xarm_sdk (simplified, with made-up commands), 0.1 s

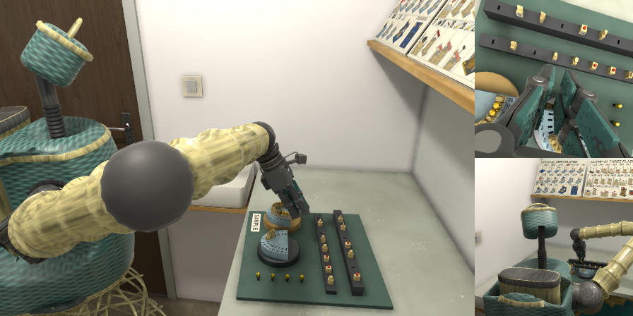R 701 -76 131, 47 -8 -88, -15 -99 0, 12. Base. Camera 555 -885 646, -2 91 -40, 100 0 -4
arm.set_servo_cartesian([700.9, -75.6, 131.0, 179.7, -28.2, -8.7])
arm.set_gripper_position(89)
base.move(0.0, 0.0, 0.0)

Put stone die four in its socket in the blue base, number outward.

arm.set_servo_cartesian([674.9, -79.4, 129.8, 180.2, -27.9, 8.6])
arm.set_gripper_position(0)
base.move(-0.1, 0.0, 0.0)
